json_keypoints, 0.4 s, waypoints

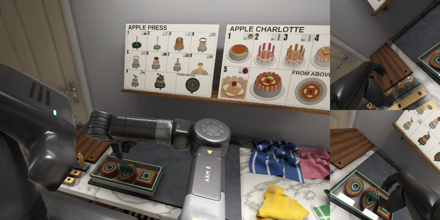R 424 101 1008, 3 -2 -100, 100 3 3, 24, tips 15 27 124, 23 66 126, 6 66 125, -10 41 65, -22 39 58. L 431 381 1005, 0 0 -100, -100 3 0, 63, tips 15 -7 124, 24 -86 125, 6 -86 125, -10 -40 66, -21 -39 60. Base. Camera -76 -231 1505, 83 27 -48, 30 -95 -2
{"right": {"points": [420.4, 104.0, 1128.2, 401.8, 100.8, 1007.8, 445.3, 102.1, 1008.9], "thumb": [14.8, 27.3, 123.8], "index": [23.5, 65.7, 125.7], "middle": [6.4, 66.0, 125.1], "ring": [-10.4, 40.7, 65.0], "little": [-21.9, 39.3, 57.9]}, "left": {"points": [430.3, 381.3, 1125.1, 389.0, 382.2, 1005.0, 472.3, 380.1, 1005.2], "thumb": [14.8, -7.3, 124.1], "index": [23.6, -85.5, 125.4], "middle": [6.3, -85.8, 125.4], "ring": [-9.9, -40.5, 65.8], "little": [-21.5, -38.8, 59.9]}, "base": [0.0, 0.0, 0.000]}

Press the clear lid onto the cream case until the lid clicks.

{"right": {"points": [399.0, 103.8, 1184.4, 379.9, 100.3, 1064.0, 423.6, 101.7, 1065.0], "thumb": [14.6, 27.4, 123.8], "index": [23.4, 65.6, 125.7], "middle": [6.4, 66.1, 125.0], "ring": [-10.4, 40.7, 65.2], "little": [-20.9, 39.3, 59.5]}, "left": {"points": [430.5, 381.5, 1125.6, 389.0, 382.4, 1005.4, 472.8, 380.3, 1005.8], "thumb": [15.0, -7.5, 124.1], "index": [23.6, -85.7, 125.4], "middle": [6.2, -86.0, 125.4], "ring": [-10.1, -40.4, 64.9], "little": [-21.3, -38.7, 60.0]}, "base": [-0.8, -0.4, -0.001]}
